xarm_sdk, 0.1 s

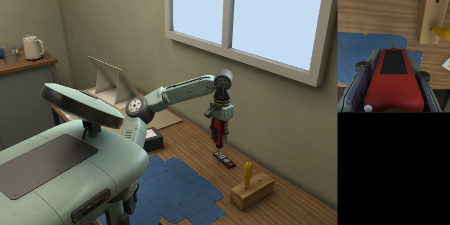R 654 -157 269, -2 1 -100, -25 -97 0, 42. Base. Camera -372 -748 980, 68 57 -45, 63 -78 -3
arm.set_servo_cartesian([653.5, -156.6, 269.1, -179.8, 1.1, -14.5])
arm.set_gripper_position(295)
base.move(0.0, 0.0, 0.0)

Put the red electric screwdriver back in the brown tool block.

arm.set_servo_cartesian([679.0, -216.4, 263.1, -179.9, 0.4, -15.0])
arm.set_gripper_position(222)
base.move(-0.1, 0.1, 0.0)
